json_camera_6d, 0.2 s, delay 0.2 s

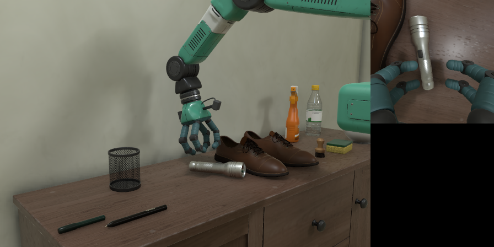R 56 84 1046, 25 97 -1, -56 13 -82, 44, tips 18 -30 131, 18 30 130, -18 30 130, -18 -30 130. Camera 329, -1 -98 -17
{"arm": {"position": [0.056, 0.084, 1.046], "rotation": [0.792, -0.214, -0.571, -0.556, 0.133, -0.820], "gripper": 0.044, "thumb": [0.018, -0.030, 0.131], "index": [0.018, 0.030, 0.130], "middle": [-0.018, 0.030, 0.130], "ring": [-0.018, -0.030, 0.130]}}

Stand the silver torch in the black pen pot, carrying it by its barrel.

{"arm": {"position": [0.056, 0.091, 1.070], "rotation": [0.840, -0.216, -0.498, -0.473, 0.157, -0.867], "gripper": 0.044, "thumb": [0.018, -0.031, 0.131], "index": [0.018, 0.030, 0.130], "middle": [-0.018, 0.030, 0.130], "ring": [-0.018, -0.030, 0.130]}}
